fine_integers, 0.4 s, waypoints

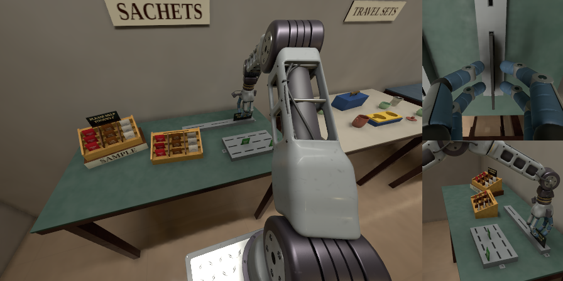R 969 -224 71, 0 0 -100, 100 0 0, 22, tips 19 -19 146, 18 19 146, -18 19 147, -18 -19 146. Camera 306 168 527, 71 -20 -68, -27 -96 0
96929,-22418,7075,-22235,-22146,-33,2201,1859,-1902,14638,1842,1899,14642,-1842,1916,14692,-1842,-1908,14621

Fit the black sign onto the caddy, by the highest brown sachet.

96929,-22417,6971,-22236,-22146,-34,800,1860,-1202,14637,1842,1101,14646,-1842,1149,14633,-1842,-1252,14623
